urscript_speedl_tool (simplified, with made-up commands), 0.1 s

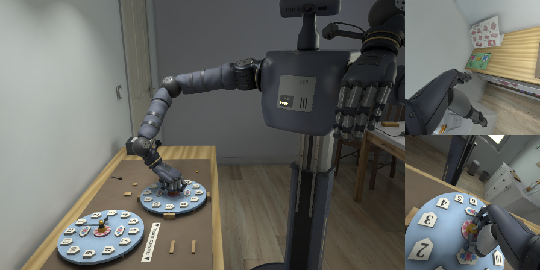R -127 561 1018, 2 100 7, 96 0 -28, 14, tips 18 26 106, 17 68 108, 6 43 68, -10 41 59, -22 41 54. L 273 151 514, 0 100 0, 66 0 75, 96, tips 15 12 123, 21 -106 124, 4 -106 125, -12 -107 122, -28 -104 102. Base. Camera 607, -1 30 95, 100 2 0

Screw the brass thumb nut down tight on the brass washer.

right: speedl(in_tool([0.002, 0.003, 0.003, 0.16, 0.02, -2.06]), a=5)
right: rq_move(218)
right: set_thumb([0.000, 0.000, 0.000])
right: set_index([0.000, 0.000, 0.000])
right: set_middle([0.000, 0.000, 0.000])
right: set_ring([0.000, 0.000, 0.000])
right: set_little([0.000, 0.000, 0.000])
left: speedl(in_tool([0.000, 0.000, 0.000, 0.00, 0.00, 0.00]), a=5)
left: rq_move(0)
left: set_thumb([0.000, 0.000, 0.000])
left: set_index([0.000, 0.000, 0.000])
left: set_middle([0.000, 0.000, 0.000])
left: set_ring([0.000, 0.000, 0.000])
left: set_little([0.000, 0.000, 0.000])
set_base([0.000, 0.000, 0.00])
